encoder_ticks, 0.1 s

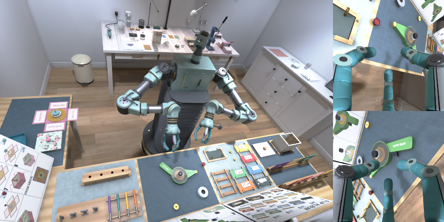R joints 74 48 -82 136 68 -110 -60, 520 -197 117, 73 0 -68, -68 1 -73, 37, tips 0 -27 147, 23 13 146, -23 13 146. L joints 70 28 -84 138 61 -111 -67, 469 15 110, 70 -33 -64, 58 -27 77, 50, tips 0 33 147, 29 -17 147, -28 -17 147. Torso joints 307. Base. Camera 994 -484 987, -64 25 -72, 17 97 19
2887,2599,1119,3591,2826,794,1363,37,0,-27,147,23,13,146,-23,13,146,2844,2372,1089,3622,2742,789,1289,50,0,33,147,29,-17,147,-28,-17,147,307,0,0,2048

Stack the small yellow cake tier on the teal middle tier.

2995,2466,1117,3458,3069,742,1400,37,0,-27,147,24,13,146,-23,13,146,2844,2373,1089,3622,2741,790,1288,51,0,34,147,29,-17,147,-28,-17,147,307,0,0,2048
